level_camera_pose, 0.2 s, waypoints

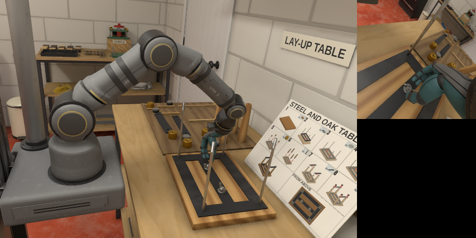R 151 496 821, 4 96 -28, -41 27 87, 29, tips 13 19 104, 20 60 105, 5 60 106. Base. Camera 571, 4 40 92, 100 -9 0
R538624455504596472459527587029t500500500i500500500m500500500 B500500500

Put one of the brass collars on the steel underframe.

R538614458493596473470524592050t500489500i500511500m500511500
